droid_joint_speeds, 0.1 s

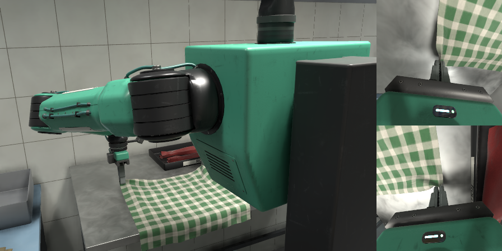R joints 74 34 -94 77 88 -74 -42, 644 -197 41, -10 11 -99, 99 -8 -11, 2. L joints 81 24 -105 70 93 -73 -49, 668 161 41, -10 1 -99, -99 8 10, 3. Torso joints 748. Base. Camera -440 480 567, 84 -47 -27, -49 -87 -3

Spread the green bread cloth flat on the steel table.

[0.00, -0.28, -0.04, -0.49, -0.01, -0.15, -0.22, 0.96, -0.11, -0.27, 0.08, -0.60, 0.09, -0.10, -0.34, 0.96, 0.000, 0.000, 0.000, 0.00]
